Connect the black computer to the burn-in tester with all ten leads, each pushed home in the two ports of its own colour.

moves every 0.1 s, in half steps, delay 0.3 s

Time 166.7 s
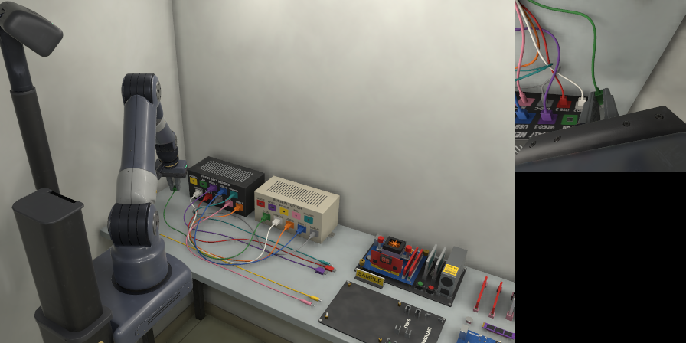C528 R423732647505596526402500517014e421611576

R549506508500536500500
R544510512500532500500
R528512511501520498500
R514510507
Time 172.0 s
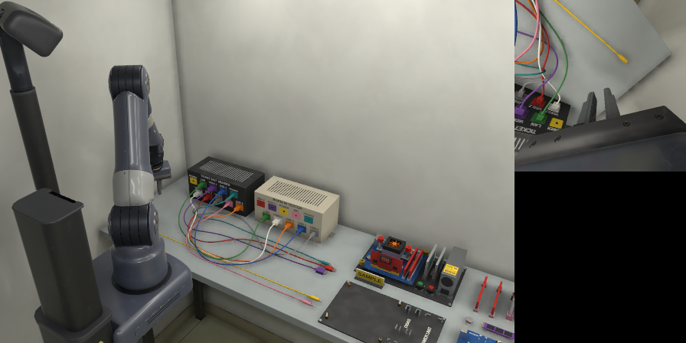C528 R405726627491597524408501460017e415601562

R461540479500462500500
R470550487502462501500
R480552494501462503500
R490542501499462502500
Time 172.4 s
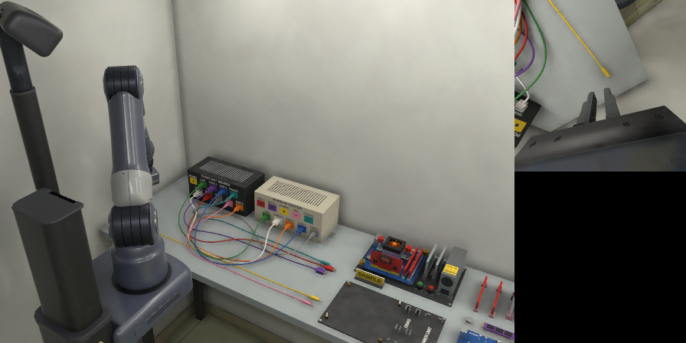C528 R394731620484597520423501436017e411602563

R496526502500470500500
R500510500
hold
hold
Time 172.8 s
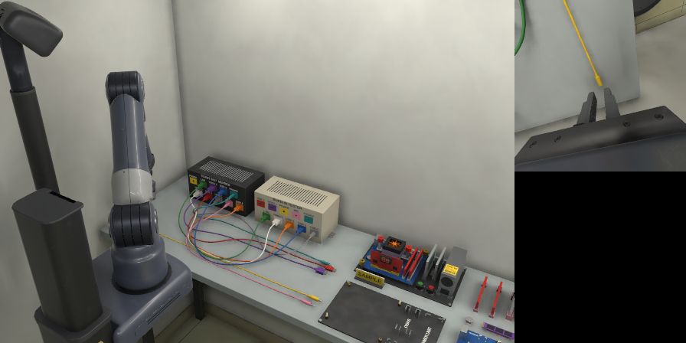C528 R390742619479597514445500416017e409609573

R501524498
R501546498
R500544500
R501530498
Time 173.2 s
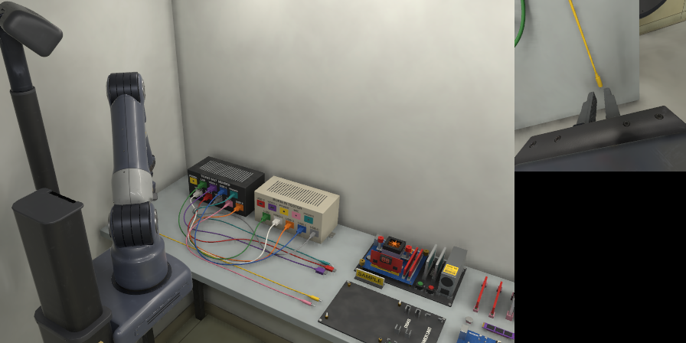C528 R390744619478597514446500416017e409611575

R501522498
R501518498
R501514498
R501510498
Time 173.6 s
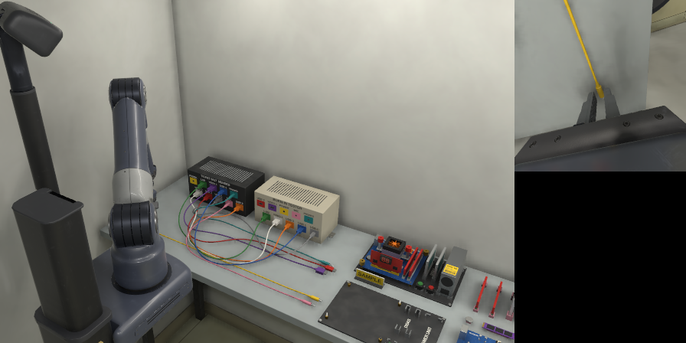C528 R390752620479597514446500416017e408616581

R501506498
hold
R501502498500500500483
hold
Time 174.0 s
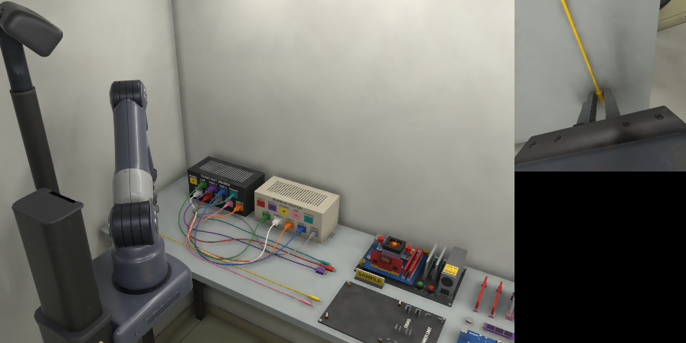C528 R390754620478597514446500416017e408618582

hold
hold
hold
hold
R501488498
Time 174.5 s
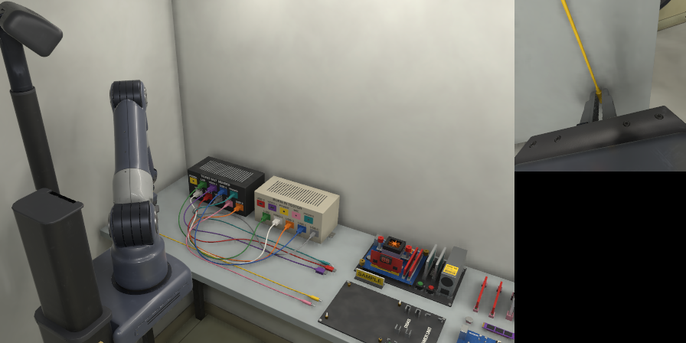C528 R390754620479597514446500416009e408618582

R501472498500502500500
R501456498500516500500
R501446498500530500500
R503442502500536500500
R510442507500538500500
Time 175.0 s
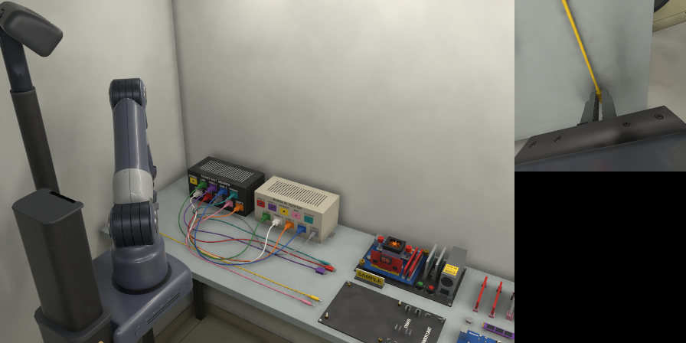C528 R390749620479597515442500419009e408614578

R519448515500538500500
R526456522500538500500
R535466530500538500500
R540478533500538500500
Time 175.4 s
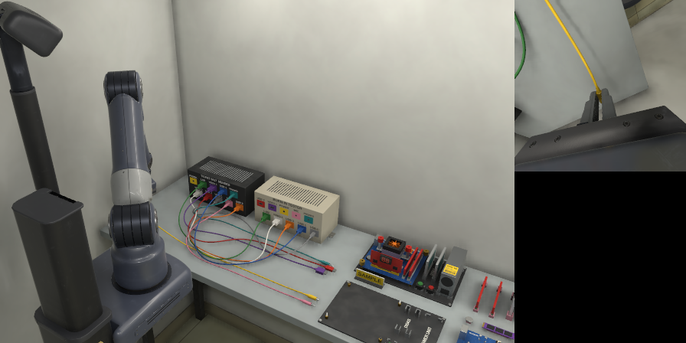C528 R391738621483597519424500435009e409608571

R542488535500538500500
R544494536500538500500
R542498537503538499500
R542498537503538499500
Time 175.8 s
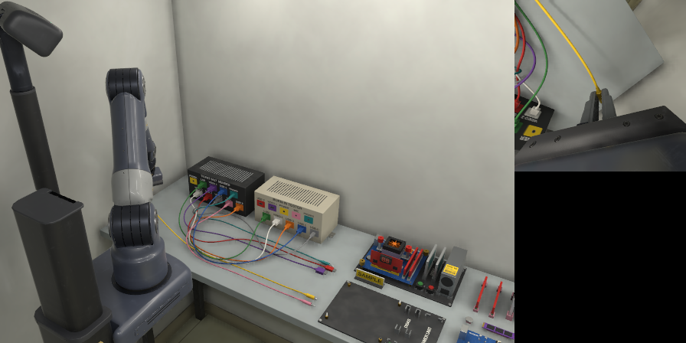C528 R400732629490597523407500463009e412605568

R544498536500538500500
R545498537500536500500
R544500538500536500500
R544500536500538500500
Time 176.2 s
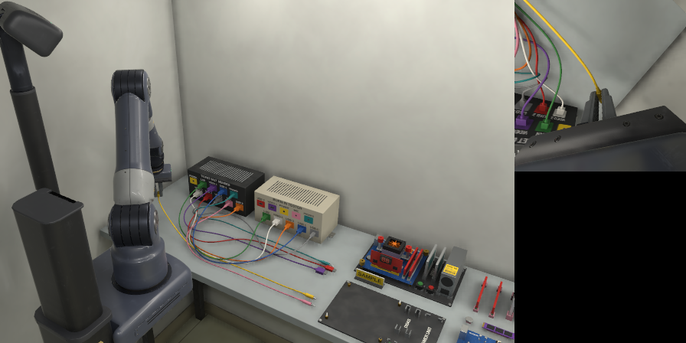C528 R408732637497597526401500487009e414607570

R544498536501538498500
R542498537501538498500
R542498537500538500500
R544500536500538500500
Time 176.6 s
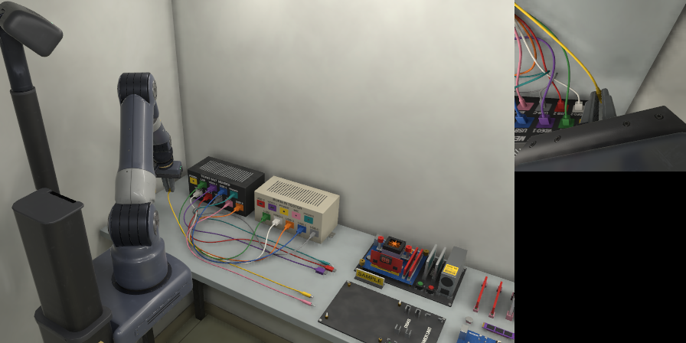C528 R419732646505597525402500519009e417611576

R539504535502536501500
R532510531503534499500
R522512521501522498500
R511510512
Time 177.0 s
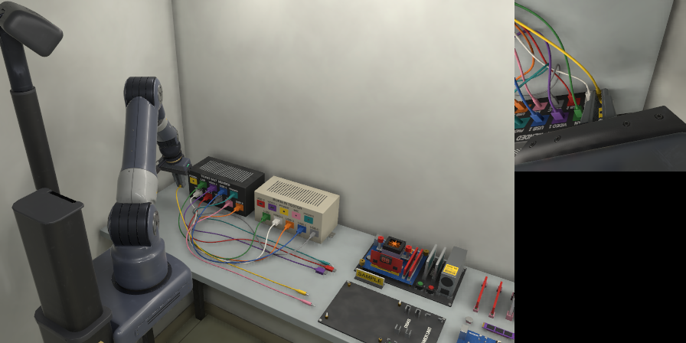C528 R426732654511597523410500543009e419615580

R507504504
hold
R499498497
hold
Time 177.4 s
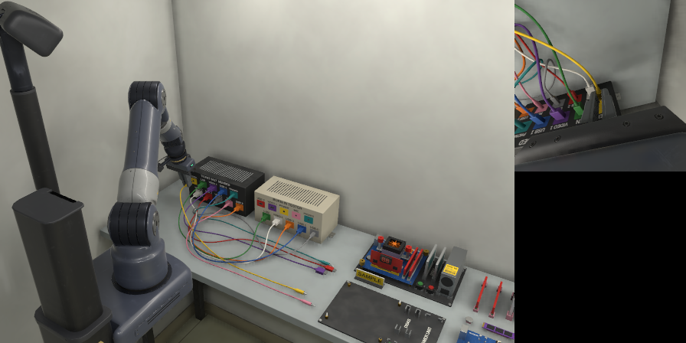C528 R431735658515597522416500554009e421619584

hold
R503496499
R503496502499500502500
R504498505
R506498506
R507498507
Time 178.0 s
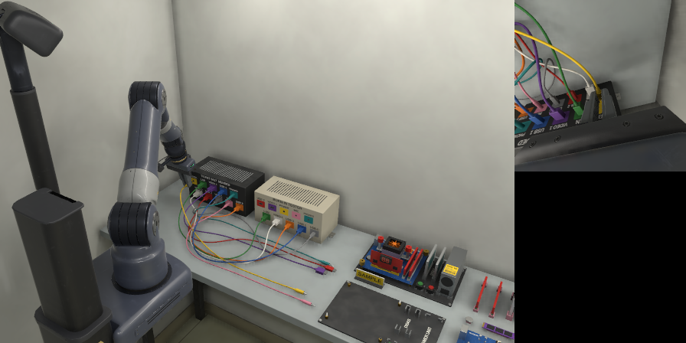C528 R431735659514597522416500554009e421620584

R509498508
R510498511
R512498515
R512498518
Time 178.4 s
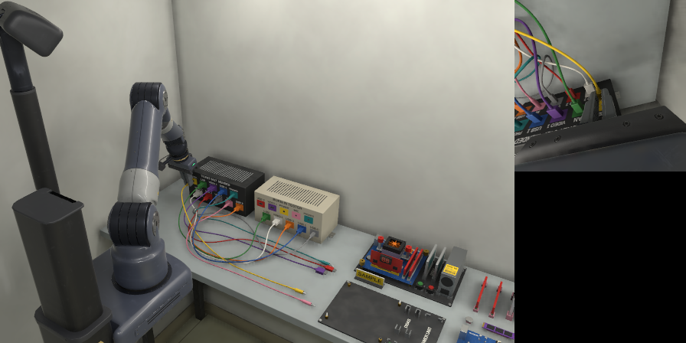C528 R432735660514597521416500554009e422621585

R513500520
R511498517
R510498514
R506500509506500499500
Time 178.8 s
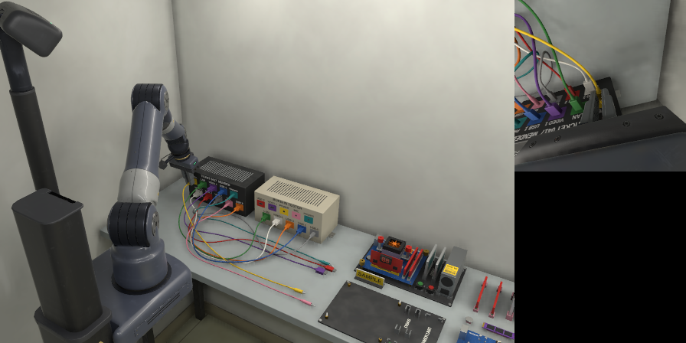C528 R433735662513597520416500554009e422622586

R502500501
R499498497
R499498494
R499498494
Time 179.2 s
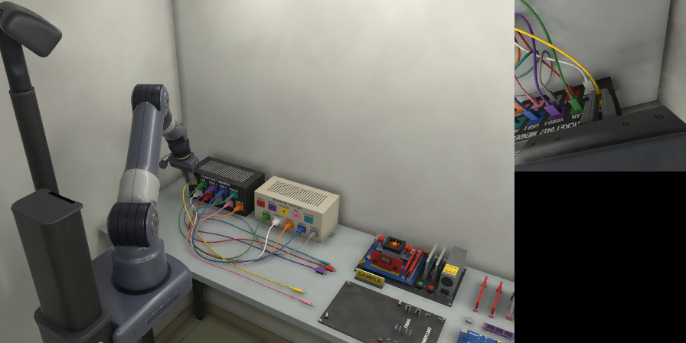C528 R433735662513597520416500554009e423622586

hold
R499498494
hold
R499498494500500500510
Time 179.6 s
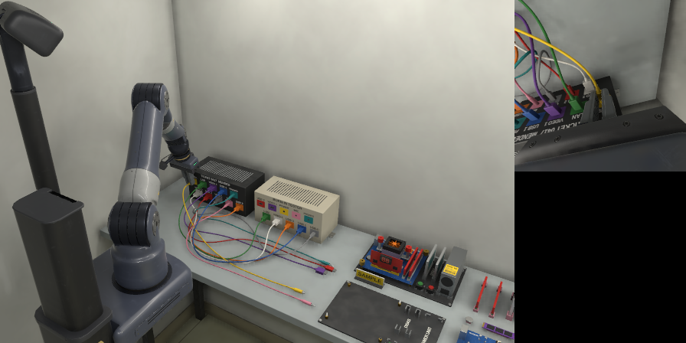C528 R433735662514597522416500554009e422621586

R499498494500500500508
hold
hold
R499496497
R497484493
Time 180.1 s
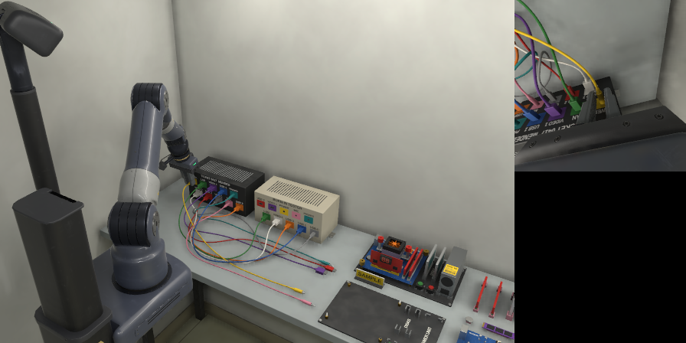C528 R432735662514597522416500554017e422621586

R497470486500502500500
R509458472500510500500
R526456460500520500500
R551470445500526500500
R572488434500526500495
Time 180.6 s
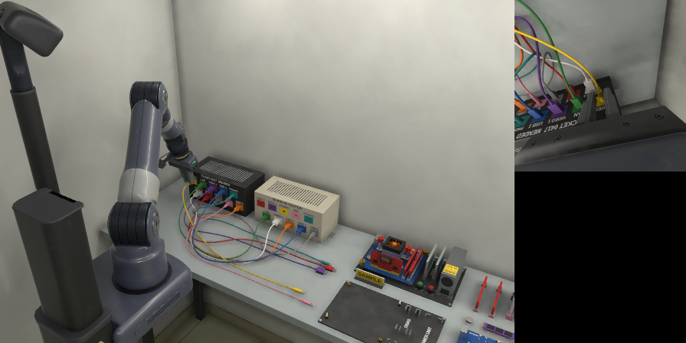C528 R432731660514597521417500556017e422617582

R581498431500526500500
R581498431500526500500
R582498429500526500500
R582500429500526500500
